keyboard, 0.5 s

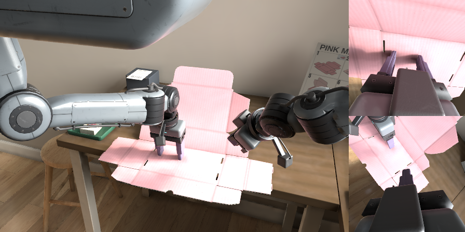R 149 422 652, -26 69 68, 69 -36 63, 0. L -17 552 779, 7 98 18, 94 0 -35, 57. Base. Camera 1289, 0 48 88, 100 1 0

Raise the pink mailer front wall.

R> a81 f78 s70 i3 e13 l14 L> x1
